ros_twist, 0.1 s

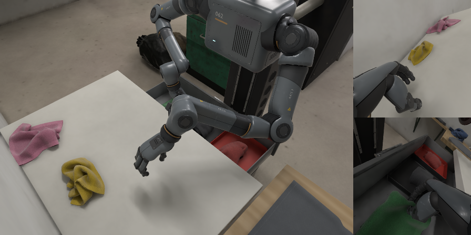R 253 -139 45, -3 -23 -97, -3 97 -23, 6, tips 17 39 122, 25 62 125, 6 61 124, -13 57 121. L 616 98 224, 1 0 -100, -96 29 -1, 50, tips 17 -14 123, 27 -80 125, 6 -80 124, -16 -80 121. Base. Camera 872 490 953, -46 -49 -74, -73 69 0

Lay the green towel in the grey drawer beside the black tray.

right_twist: {linear: {x: 0.001, y: 0.019, z: 0.013}, angular: {x: 0.16, y: 0.00, z: -0.01}}
right_gripper: {position: 0.018}
right_thumb: {thumb_x: 0.004, thumb_y: -0.022, thumb_z: -0.003}
right_index: {index_x: 0.000, index_y: 0.000, index_z: 0.000}
right_middle: {middle_x: 0.000, middle_y: 0.010, middle_z: -0.003}
right_ring: {ring_x: -0.002, ring_y: 0.022, ring_z: 0.004}
left_twist: {linear: {x: 0.000, y: 0.000, z: 0.000}, angular: {x: 0.00, y: 0.00, z: 0.00}}
left_gripper: {position: 0.050}
left_thumb: {thumb_x: 0.000, thumb_y: 0.000, thumb_z: 0.000}
left_index: {index_x: 0.000, index_y: 0.000, index_z: 0.000}
left_middle: {middle_x: 0.000, middle_y: 0.000, middle_z: 0.000}
left_ring: {ring_x: 0.000, ring_y: 0.000, ring_z: 0.000}
cmd_vel: {linear: {x: 0.000, y: 0.000}, angular: {z: 0.00}}
